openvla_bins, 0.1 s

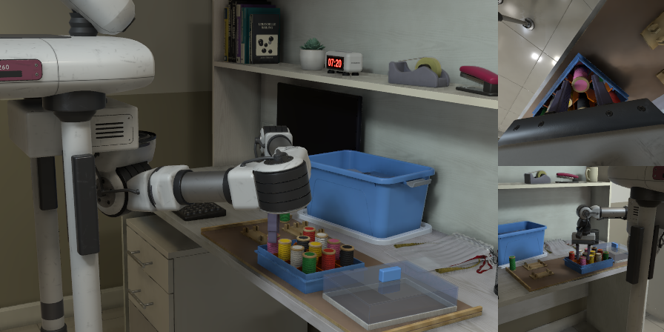R 58 160 1570, 0 98 22, 15 -22 96, 40. Base. Camera 579, 1 -98 -22

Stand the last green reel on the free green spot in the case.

129 118 127 128 128 128 93 128 128 128
